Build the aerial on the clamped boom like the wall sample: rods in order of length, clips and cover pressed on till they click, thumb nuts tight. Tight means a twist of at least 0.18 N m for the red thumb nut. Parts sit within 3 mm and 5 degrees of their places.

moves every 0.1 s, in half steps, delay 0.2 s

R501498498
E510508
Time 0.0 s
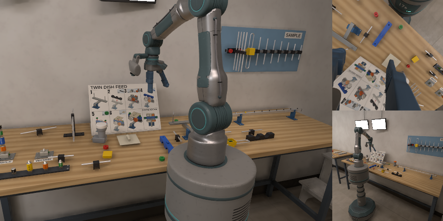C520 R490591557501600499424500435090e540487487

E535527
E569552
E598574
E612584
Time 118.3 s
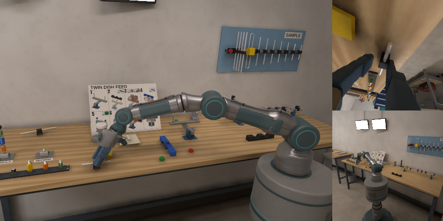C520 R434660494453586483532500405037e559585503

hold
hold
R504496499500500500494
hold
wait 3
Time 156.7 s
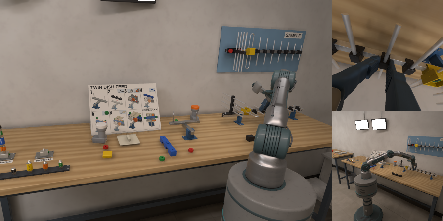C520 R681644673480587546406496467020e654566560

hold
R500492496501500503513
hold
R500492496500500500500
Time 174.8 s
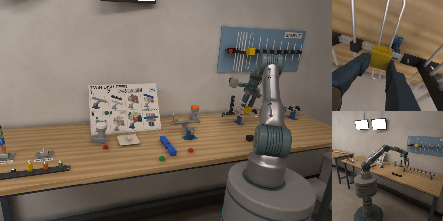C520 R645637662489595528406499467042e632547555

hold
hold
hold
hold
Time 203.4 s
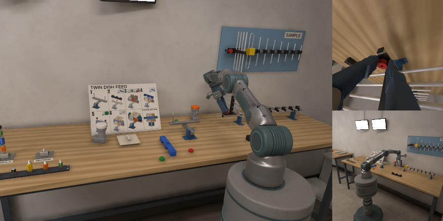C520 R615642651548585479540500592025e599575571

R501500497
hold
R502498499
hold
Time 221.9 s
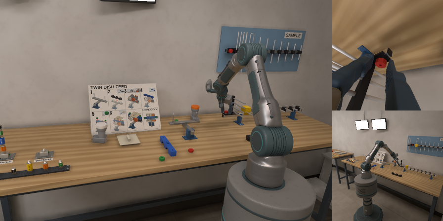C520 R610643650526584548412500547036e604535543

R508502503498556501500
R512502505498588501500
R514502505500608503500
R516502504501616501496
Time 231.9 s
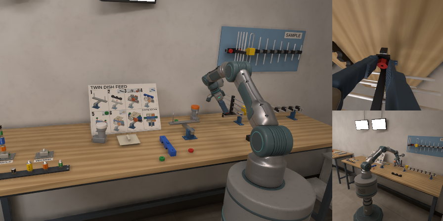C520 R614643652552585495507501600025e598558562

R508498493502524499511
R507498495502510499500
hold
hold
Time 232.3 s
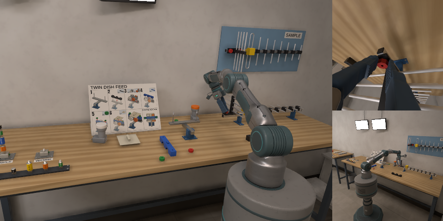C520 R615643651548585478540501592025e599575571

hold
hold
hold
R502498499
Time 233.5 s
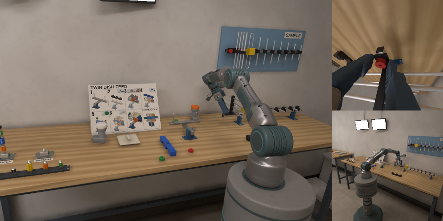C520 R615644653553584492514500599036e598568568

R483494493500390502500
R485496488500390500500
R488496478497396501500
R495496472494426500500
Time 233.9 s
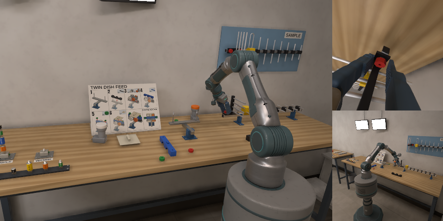C520 R612644653543584534438500579036e600544552

R504496469494462499486
R504498491496498500500
R506502504496528502500
R507502506496554502500
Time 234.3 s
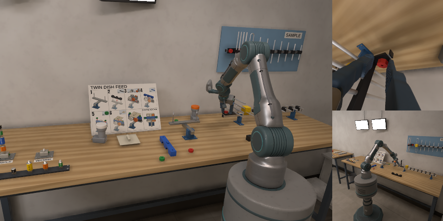C520 R610643649523584550409500542028e606533541

R510502506498572501500
R511502505501578502500
R513502504501574501500
R512502501502556501500
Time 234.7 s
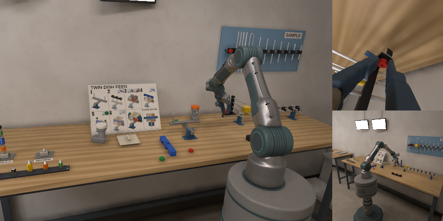C520 R611643651541585534434501575024e602538546

R509502500503530499512
R507502499503512499500
hold
hold
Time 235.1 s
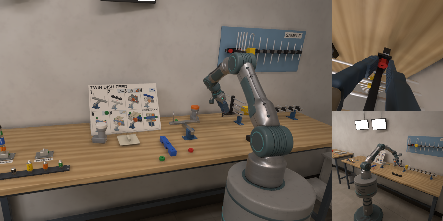C520 R612643651550585519462501593027e598547554

R503498497502502501500
hold
R500498500
R500498500
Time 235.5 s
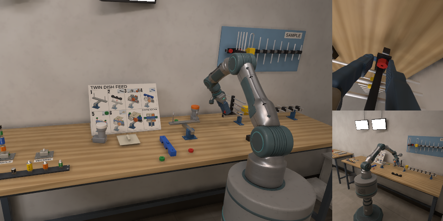C520 R613643652549585519463500593036e598547555

hold
hold
hold
R501498498500502500480
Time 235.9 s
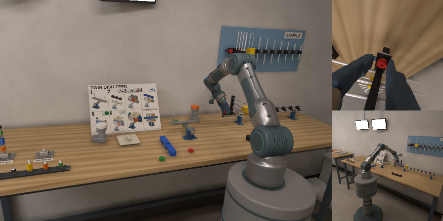C520 R613643652550585519464500593036e598548555

hold
hold
R501498498
hold
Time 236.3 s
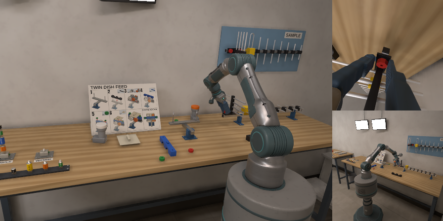C520 R613643652550585518465501594027e598548555

hold
R499498502500502500500
R502498501500516500500
R504498500500532500500
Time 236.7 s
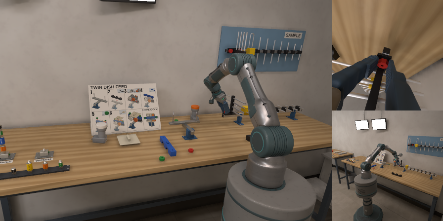C520 R613643652550585518465500594024e598548555

R504498499500540500500
R504498499500538500500
R504498501500524500500
R502498500
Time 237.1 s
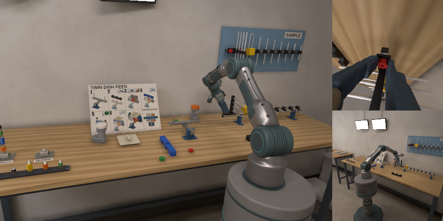C520 R614643652553585506488500599024e598554559

hold
hold
R500498500500500500512
hold
hold
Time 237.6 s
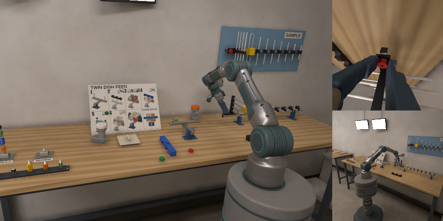C520 R614643652553585502495500600024e598557562

hold
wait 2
R502498498
R502498500
hold
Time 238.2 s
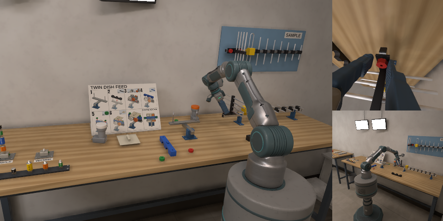C520 R614643652553585502495500600037e597558562

R500498500
hold
hold
hold
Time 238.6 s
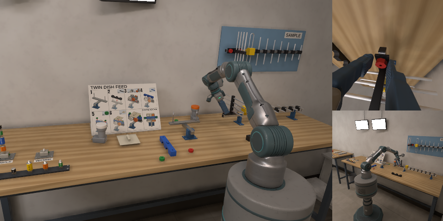C520 R614643653553585502495500600037e598558562

R500496496
R498496496500490498500
R496496496500472498500
R492494495500454500500
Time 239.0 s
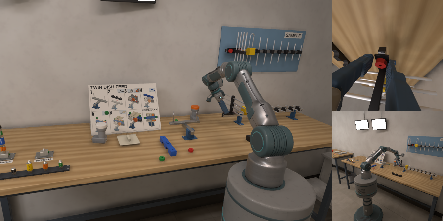C520 R614643653553585502495500600037e598558562

R491494495500438500500
R489496493500430500500
R491496490500430500500
R495496485497446501500
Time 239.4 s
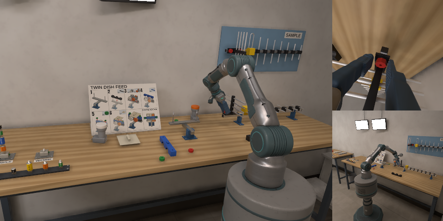C520 R613643653550584519463501593037e598548555

R500496482497470500500
R501496487497488500480
hold
hold
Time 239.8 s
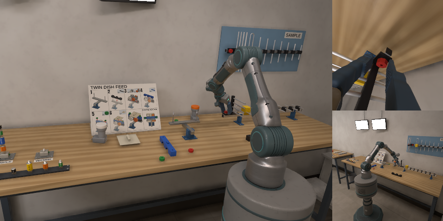C520 R611643651539584538430500571037e602538547

hold
hold
hold
R501496499500510500500
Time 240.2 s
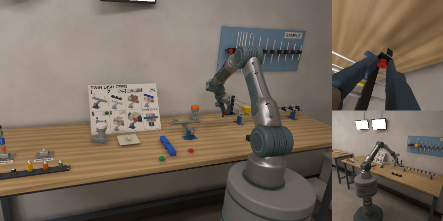C520 R611643651538585538429501570025e602538547

R503496500500526500500
R506496500500538500500
R506496500500542500500
R506496499500542500500
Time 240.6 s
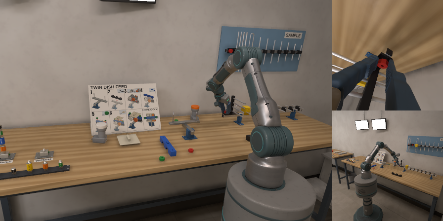C520 R612643651541585534436500577025e601540548

R507496500500542500500
R505498498500534500500
R503498497500516500500
hold
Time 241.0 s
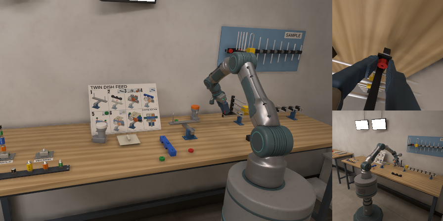C520 R613643651550585519464500593025e598547554

hold
hold
R503498499500500500512
hold
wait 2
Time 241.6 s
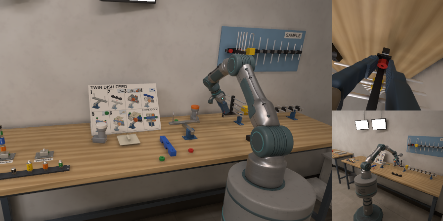C520 R613643651551584516470500595025e598549556

hold
R499496496
hold
R498496499
hold
R500498500
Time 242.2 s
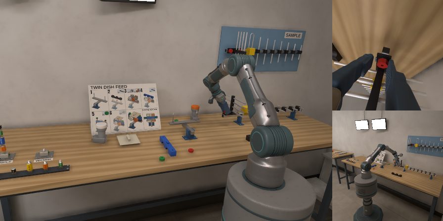C520 R613643652551585516470500595037e598549556

hold
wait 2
R500498494500502500480
hold
hold
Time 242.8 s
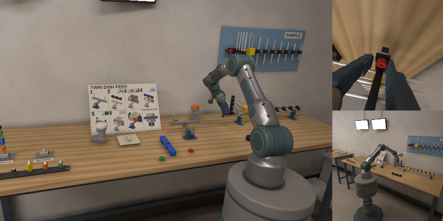C520 R613643652551585516470500595037e598550557

hold
R500498500500502500500
R503498499500518500500
R504498499499534502500
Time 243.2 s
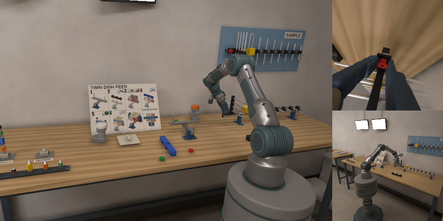C520 R613643652551585515471500596025e598550556

R507498498499542502490
R507498497500542500500
R506498497500542500500
R506498496500540500500
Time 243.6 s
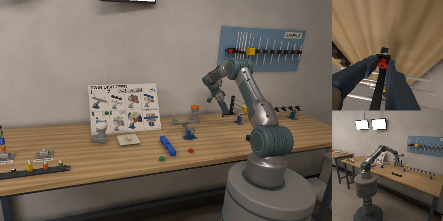C520 R614643652553585504492500600025e598556561

R506498498500526500500
hold
hold
hold
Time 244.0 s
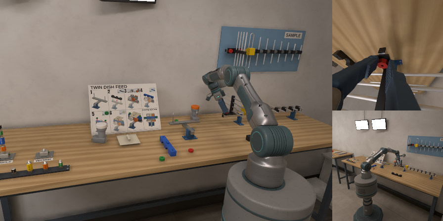C520 R615643651552585490519500598024e598565567

hold
R502498498500500500512
hold
hold
hold
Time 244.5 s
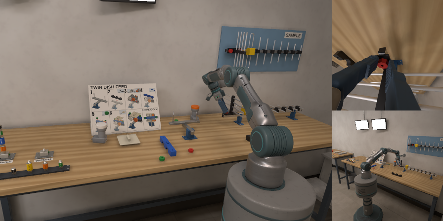C520 R615643651552585490519500598029e598566567

R502498498
R502498500
R502498502
hold
hold
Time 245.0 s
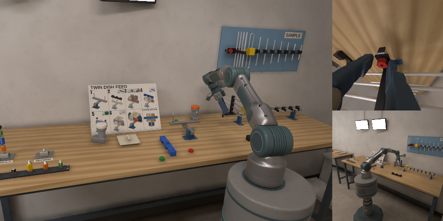C520 R615643652552585490519500598037e598566567

hold
hold
R496496499500482498500
R494496501500462498500
R490494497500444500500
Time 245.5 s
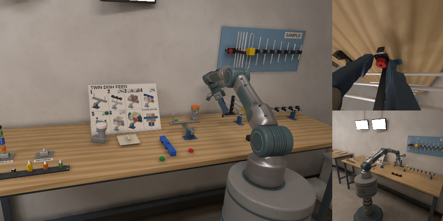C520 R615643652552585490519500598037e598567567

R490494496500432500500
R488494493500428500500
R489496492500436500500
R494496492502458501500
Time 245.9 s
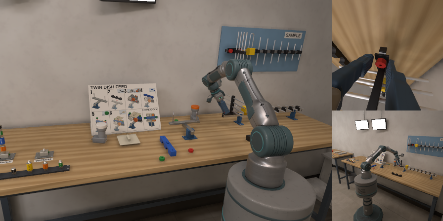C520 R613643653553584510480501598037e597554559

R498496495501478503480
R500498496
hold
hold
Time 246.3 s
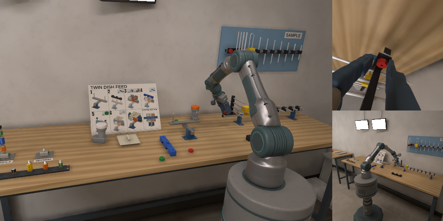C520 R612643652546584528448501585037e599544551

hold
hold
R500496500500504500500
R501496498500514500500
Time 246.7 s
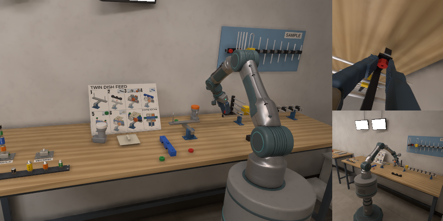C520 R612643651545585528447500585025e600543551

R503496499500526500500
R503496499500532500500
R503496499500532500500
R503496499500522500500
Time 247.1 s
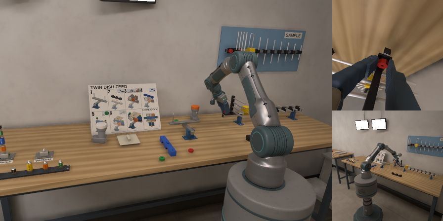C520 R612643651548585522458500591025e599545553

hold
hold
R501496498500502500511
hold
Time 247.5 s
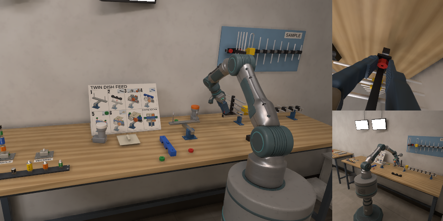C520 R613643651551585516469500595025e598549556

hold
hold
hold
R500496500
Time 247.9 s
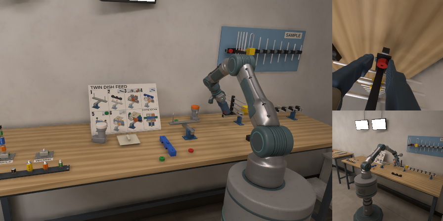C520 R613643652551585516469501595036e598549556

R499498502
hold
hold
hold
hold
